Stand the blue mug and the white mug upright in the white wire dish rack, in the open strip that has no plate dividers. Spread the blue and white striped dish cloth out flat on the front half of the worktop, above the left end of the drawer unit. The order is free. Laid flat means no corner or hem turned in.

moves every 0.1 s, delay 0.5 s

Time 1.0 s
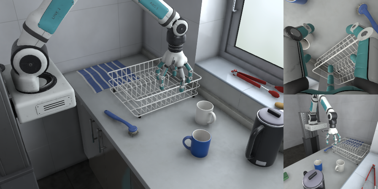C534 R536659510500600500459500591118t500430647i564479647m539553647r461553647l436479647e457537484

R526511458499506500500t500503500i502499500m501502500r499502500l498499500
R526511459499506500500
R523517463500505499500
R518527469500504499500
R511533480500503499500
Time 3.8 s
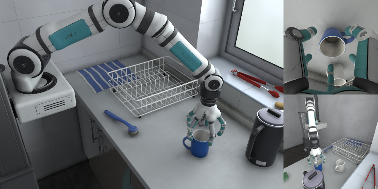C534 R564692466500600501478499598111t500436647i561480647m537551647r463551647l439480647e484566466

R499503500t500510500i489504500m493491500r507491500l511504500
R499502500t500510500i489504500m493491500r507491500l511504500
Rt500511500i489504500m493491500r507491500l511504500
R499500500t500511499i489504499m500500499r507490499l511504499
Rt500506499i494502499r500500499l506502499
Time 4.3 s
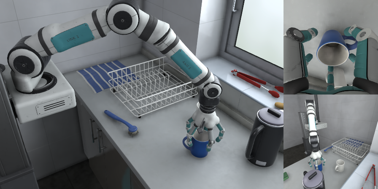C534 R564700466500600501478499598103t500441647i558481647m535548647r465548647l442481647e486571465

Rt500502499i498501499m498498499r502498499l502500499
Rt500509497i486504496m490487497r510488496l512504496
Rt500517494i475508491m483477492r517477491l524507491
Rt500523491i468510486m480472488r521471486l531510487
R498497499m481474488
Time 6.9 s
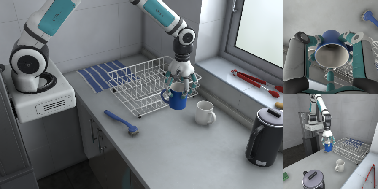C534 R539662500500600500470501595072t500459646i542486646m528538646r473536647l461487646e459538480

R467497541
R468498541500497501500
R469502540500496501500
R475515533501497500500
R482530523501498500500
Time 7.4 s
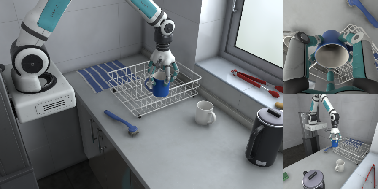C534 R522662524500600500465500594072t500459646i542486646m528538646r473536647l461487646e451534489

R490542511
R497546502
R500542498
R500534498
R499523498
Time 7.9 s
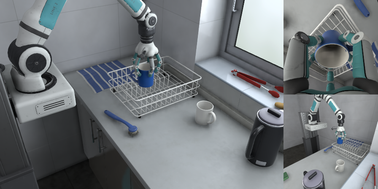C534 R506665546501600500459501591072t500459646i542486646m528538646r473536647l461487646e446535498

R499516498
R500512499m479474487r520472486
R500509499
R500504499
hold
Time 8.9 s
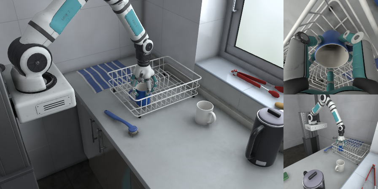C534 R503695549500600500458500591072t500459646i542486646m527538646r473536646l461487646e457550510

hold
hold
hold
R500500499t500511497i483505495m489486495r511485495l515506495
R500501499t500499500i499500500m500499500r500499500l501500500
Ri501500500m500501500r500501500l499500500
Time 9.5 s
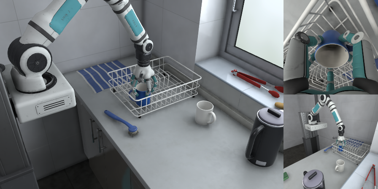C534 R503695549500600500458500591072t500459646i542486646m527538646r473536646l461487646e457550510

Rm500501500
Rt500500499r500501500
Ri500500499m500501500l499500500
Rt500495500i504499500m502504500r497503500l495499500
Rt500490501i508498500m505507500r495507500l490497500
Ri507498500m504505500r497505500l492498500
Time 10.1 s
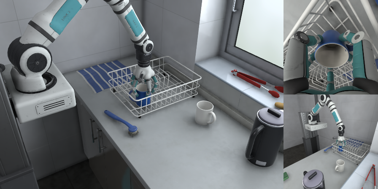C534 R504695549500600500458500591076t500457646i544485647m529539646r472537647l459486646e457550510

Rt500495500i503499500m502502500l496499500
R500498498t500499500m499499500r501500500
R500491498m499498500
R500483498m498498500
R499472499
R501463498
R507457496m500499500
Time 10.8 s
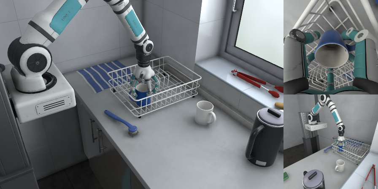C534 R504695549500600500458500591092t500447647i551484646m533545646r468543647l450484646e457550510

R516457492500501500500t500498500i501499500m501501500r499502500l498499500
R530469487500505500500t500495500i505498500m503504500r497504500l494498500
R541484483500508501500t500492500i508497500m505507500r495507500l491497500
R547495481500509501500t500491500i509497500m506508500r494508500l491497500
R549499480500508500500
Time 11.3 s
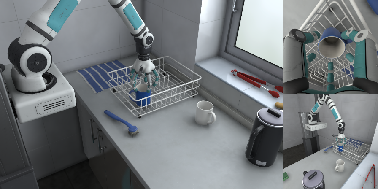C534 R504684549500600500458500591090t500447647i550484646m531543646r469543647l450484646e453544506

R548499480500508499500
R548499480500508499500
R548499480500508499500i501500500
R548499480500508499500
R548499480500508500500
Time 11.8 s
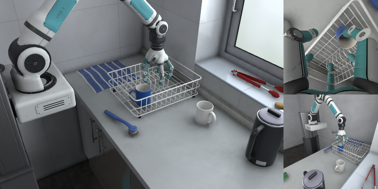C534 R521671542499600500468499595105t500439647i557481646m535549647r465549647l443481647e456542499

R548500480500508500500
R547500480500508499500
R546501481500507499500
R541511483500506499500
R534523486500506499500
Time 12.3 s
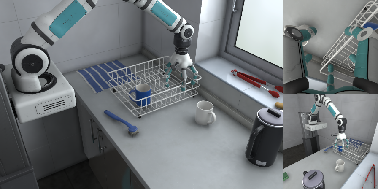C534 R547671531500600500482500598112t500436647i560480646m537552647r462552647l440480646e469553495

R519531492
R506532497
R499526500
R499517500
R499508500
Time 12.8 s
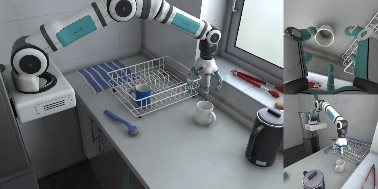C534 R573673521500600500496500600112t500436647i561480646m538552647r462552647l440480646e483572491

hold
hold
hold
hold
hold
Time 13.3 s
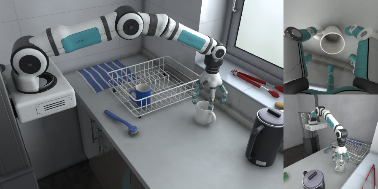C534 R578688519500600500499500600112t500436647i561480646m538552647r462552647l440480646e488586491

R498499500
hold
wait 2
R498504498
R497509498
R497514498
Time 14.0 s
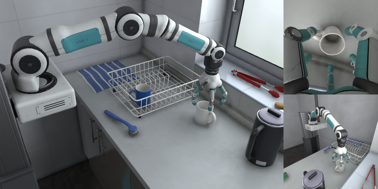C534 R578689519500600500499500600112t500436647i561480646m538552647r462552647l440480646e488586491

R498517499
R498517499
R499514499t500502500i498501500m499498500r501499500l502501500
R499511499t500505500i495502500m497496500r503496500l505502500
R499508499t500508500i492503500m495493500r505493500l508503500
R499504500t500510500i490503500m494491500r506492500l510503500
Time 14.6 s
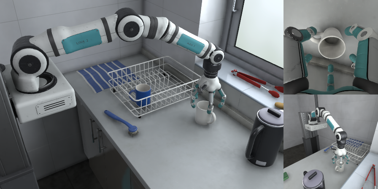C534 R577693519500600500499500600112t500436647i561480646m538552647r462552647l440480646e488588491

R499503500t500511500i489503500m493491500r506491500l511503500
R499502499t500511500i489504500m493491500r507491500l511504500
R499501499t500511500i489504500m493491500r507490500l511504500
Rt500511500i489504500m501500500r507490500l510503500
Rt500501499i497501499m498497499r502497499l502501499
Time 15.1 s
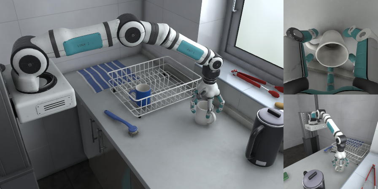C534 R577700519500600500499500600100t500443647i555482646m534547647r466547647l445482646e489593491

Rt500507497i488504496m491488496r509489495l511504496
Rt500515494i477508491m483478491r516479490l522507491
Rt500519493i472510488m481475489r519475488l528509489
Rl527509489
R499497499
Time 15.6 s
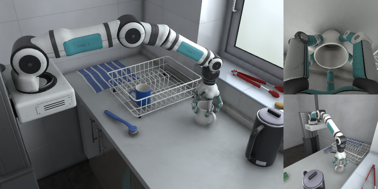C534 R577701519500600500499500600076t500457647i543486647m529539647r472537648l458487647e489594492

R499490499i473510490
R499481500
R499470500
R499460499
R499451499
R498448501
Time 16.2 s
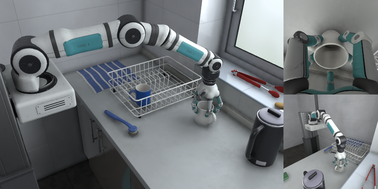C534 R577701519500600500499500600072t500458646i541486646m527536646r473536646l459487646e489594492

R493448506
R487451512
R479462522500495500500
R471474531500490500500
R466487537500489501500
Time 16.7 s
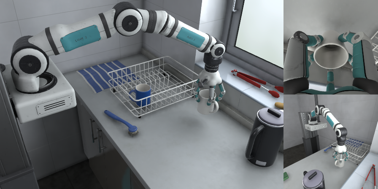C534 R577682519501600500499500600072t500458646i541486646m527536646r473536646l459487646e487582491

R465494539500490501500
R465498539500490500500
R465498538500490500500i474511489m482477490r519477489
R465498538500490500500
R465498538500491500500
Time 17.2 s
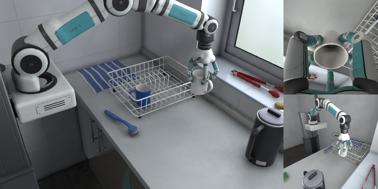C534 R567663531501600500489500599072t500458646i541486646m527536646r473536646l459487646e478565494

R465498538500490500500
R467502536501490501500
R473517528501493501500
R482532519500496500500
R491543509500498500500
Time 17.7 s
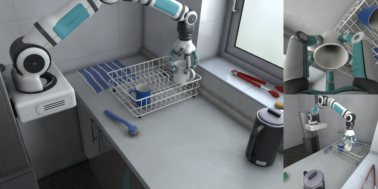C534 R548662552500600500471500596072t500458646i541486646m527537646r473536646l459487646e469558503

R497545501
R499540498
R500532498
R500522499
R500515499l526510489
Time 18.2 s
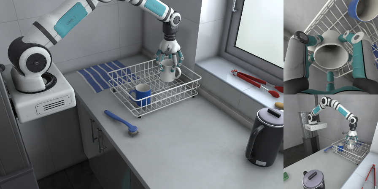C534 R535672569500600500459500591072t500458646i541486646m527537646r473536646l459487646e464559512

R499511498
R499509498
R500505498
R500500499
hold
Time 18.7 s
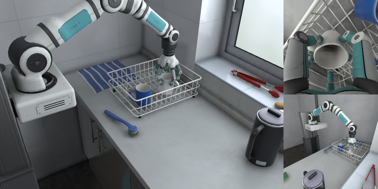C534 R535691569500600500459500591072t500458646i541486646m527537646r473536646l459487646e468570516

hold
hold
hold
R500498498
hold
hold
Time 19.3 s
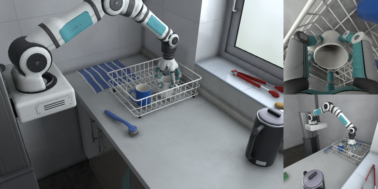C534 R535695569500600500459500591072t500458646i541486646m527537646r473536646l459487646e469573517

R500497498
hold
R500499499t500513496i480509493m486482493r515482493l520508493
R499501499t500505498i493503498m495494498r505494498l507503498
Rt500499500i500500501m500500501r500500501l500500501
R500499498i501500500m500501500r500501500l499500500
hold
Rt500499500m500500499r500500499
Rt500497500i502499500m501502500r499502500l498499500
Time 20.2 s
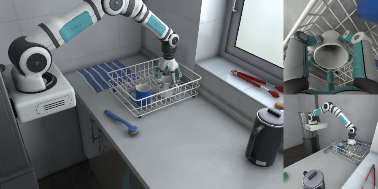C534 R535695568500600500459500591072t500458646i541486646m527537646r473536646l459487646e470573517

Rt500492500i507498500m504505500r496505500l493498500
Ri508498500m504506500r497505500l492498500
R499499499i505499500m502503500l495498500
Rm500500501r500501500
R499498499t500499501
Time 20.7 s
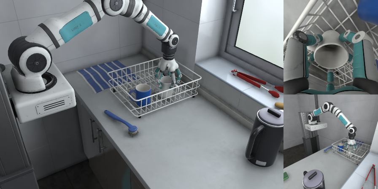C534 R535696568500600500459500591077t500456646i543485646m528539646r471538646l457486646e470573517

R500491499l500500501
R500481498
R500469498
R498461499
R492455504
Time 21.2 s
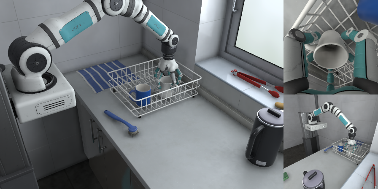C534 R535696569500600500459500591089t500448646i550484646m531543646r468543646l450484646e470573517

R484456511t500498500i502500501m501501500r499501501l498500500
R472470519500501500500t500495500i505498501m503504500r497504501l495498500
R462485526500503500500t500492500i508497500m505507500r496507500l492497500
R457495530500504500500t500490500i510497500m506509500r494508500l490497500
R456498531500503501500t500489500i511497500m507509500r494509500l489497500
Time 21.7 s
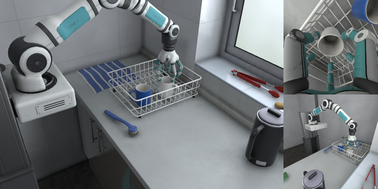C534 R534682569500600500459500591089t500448647i550484646m531543647r469543646l450484647e467566515

R456499530500503501500t500489500i511497500m507509500r493509500l489497500
R457499530500503500500t500489500i511496500m507509500r493509500l489496500
R457499530500503500500t500489499i511496499m507509499r493509499l489496499
R456499530501503500500t500489499i511496499m507510499r493509499l489496499
R456499530501503501500t500490500i510497499m507510499r493510499l489497499
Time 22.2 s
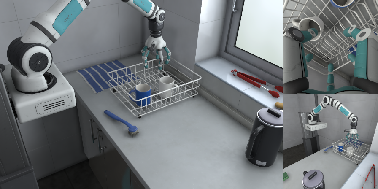C534 R516671582501600500463500593108t500438647i559481647m536550647r464550647l441481647e456556518

R457499530500502501500t500491501i510497500m507509500r493510500l489497500
R457499531500502500500t500492500i508497500m505507500l492497500
R457499531501503500500t500495500
R456499530501503500500
R457499530500503500500
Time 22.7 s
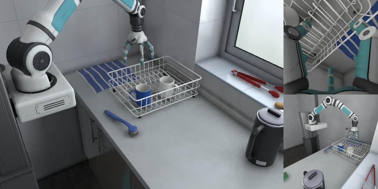C534 R493671600501600500468500595143t500420646i576475646m547564647r453564647l424475647e446555526

R457498530500503501500
R457501530501503501500
R459509528501503500500
R463520525501502500500
R474534517
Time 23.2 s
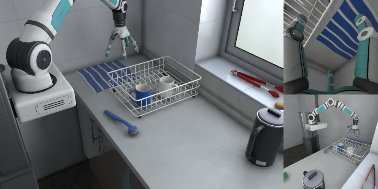C534 R469671618501600500473500596158t500410647i586472646m553573646r447573647l415472646e435559534

R486545509
R495551502
R499551499
R500545498
R500538498500501500500
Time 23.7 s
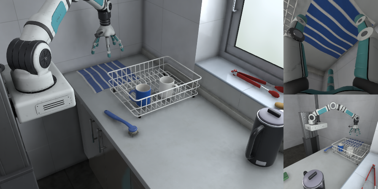C534 R448677634500600500478500598158t500410647i586472646m553573646r447573647l415472646e426569543

R499528498
R499518499
R500508499
hold
hold
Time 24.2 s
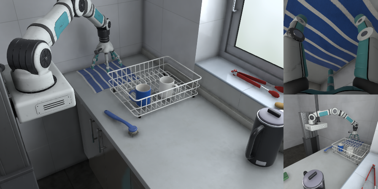C534 R446704636500600500478500598158t500410647i586472646m553573646r447573647l415472646e426587550

hold
Rt500498499i501500499m501501499r499502499l498500499
Rt500491495i508498496m505507496r495508496l491498496
Rt500482488i518494489m511515489r489516489l482494489
Rt500478484i523493485m514519485r486519485l477493485
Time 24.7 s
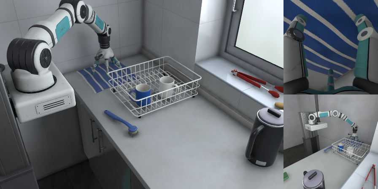C534 R446711636500600500479500598158t500410647i586472646m553573646r447573647l415472646e426594551

Rt500482486i519494486m512516486r488516486l481494486
hold
hold
hold
hold
R500507498
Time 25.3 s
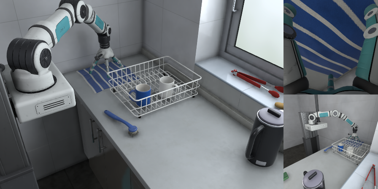C534 R446711636500600500479500598158t500389633i605466635m565589635r435589635l395466635e426594551

R500515498
R500518498
R500517498
R500513498
R500508499
R499503499
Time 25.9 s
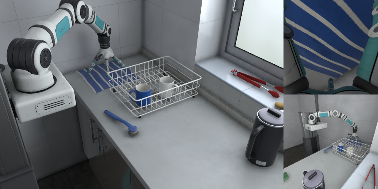C534 R446712636500600500479500598158t500383627i611464630m570595629r430596629l388464629e426595551

hold
hold
hold
R500500499
R500501499
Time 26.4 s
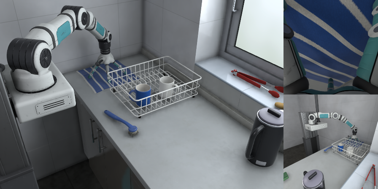C534 R446721635500600500479500598158t500383627i611464630m570595629r430596629l388464629e426602552

R500501498
hold
Ri502499499
hold
hold
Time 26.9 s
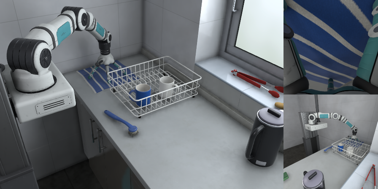C534 R446722636500600500479500598158t500383627i611464630m570595629r430596629l388464629e426603552

hold
R500500498i499500500m499500500r501499500
R500501498
hold
Ri499501501r500500499
hold
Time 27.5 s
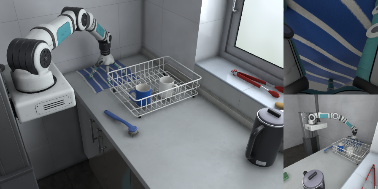C534 R446722635500600500479500598158t500383627i613463628m570596628r430596628l387464628e426603552

Rr499501498
Rt500502501i498501502m499498501r501498501l502500502
R499500498t500506504i494502504m497495504r503495503l506502504
R499499498t500509507i490503507m495492506r505492506l510503506
R499498497t500511509i488504508m494491507r507491507l512504507
R499498497t500511509i488504508m493490508r507490508l512504508
R499497498t500512509i489504508m493491508r507491508l512504509
R500497498t500513508i490503507m494492506r507491507l511504508
R500497497t500513508i490503507m494492506r507491507l511504508
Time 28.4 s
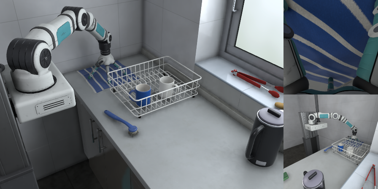C534 R447722636500600501479499598158t500385628i612464629m568593631r433592631l389464630e426603552

R499497497t500511507i490503507m493491507r507490507l512504507
R499497498t500510505i489504506m493490506r507490505l513504505
R499498498t500510503i488504504m493490504r507490503l513504503
Rt500509501i487504502m492490502r506491501l510503501
Ri490503501m494492501r506492501l510503500
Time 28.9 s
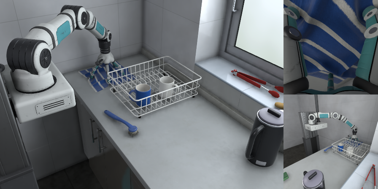C534 R446719636500600500479500598158t500399640i598468639m560583640r441582640l404469640e426601552

R500501498t500504500i490503500m494492500r506492500l510503500
Rt500504500i490503500m494491500r506492500l511503500
Rt500507500i489504500m493490500r507491500l511503500
Rt500509500i489504500m493490500r507490500l512504500
Rt500510500i488504501m493490501r507490501l512504501
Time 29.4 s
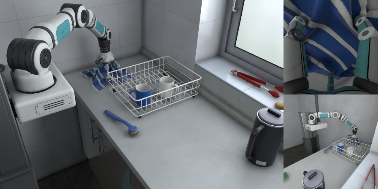C534 R446718635500600500479500598156t500413647i582473646m551570646r450568646l420474647e426599552

Rt500509500i487504501m493490501r507490501l512504501
Rt500509500i488504500m493490500r507490500l512504500
Rt500509500i489504500m493490500r507491500l511504500
Rt500509500i489504500m493491500r507491500l511504500
Rt500509500i489504500m493491500r507491500l511504500
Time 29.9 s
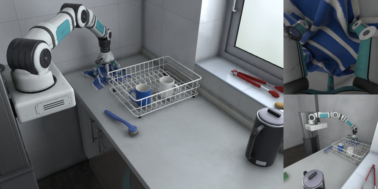C534 R446717636500600500479500598130t500423647i568478646m542558646r459557646l435478646e426599552

Rt500509500i489503500m493490500r507490500l511504500
Rt500509500i489503500m493490500r507490500l511504500
Rt500510500i489503500m493490500r507490500l511504500
Rt500511500i489504500m493490500r507490500l511504500
Rt500511500i489504500m493490500r507490500l511504500
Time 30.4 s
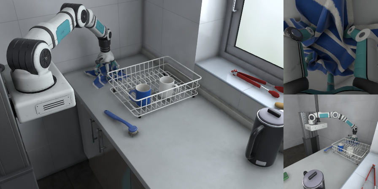C534 R446717636500600500479500598098t500437647i553483646m532544647r468544647l450484647e426599552

Rt500511500i489504500m493490500r507490500l511503500
Rt500511500i489503500m494491500r506492500l505501500
Rt500511500i491503500m497496500r503496500l505501500
Rt500511500i496501500m498497500r502497500l504501500
Rt500511500i497501500
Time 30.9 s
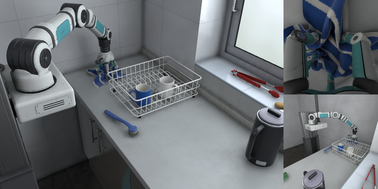C534 R446717636500600500479500598065t500452647i537488646m522531646r478530647l466489647e426599552

Rt500507497i489504495m493489495r507489495l511504495
Rt500513493i477507488m485480488r515480488l522508488
Rt500516491i474509485m483477484r517477484l526509484
Rt500511494i481506489m489484489r512484489l519506489
Rt500508496i485506492m490487491r510487491l516507491
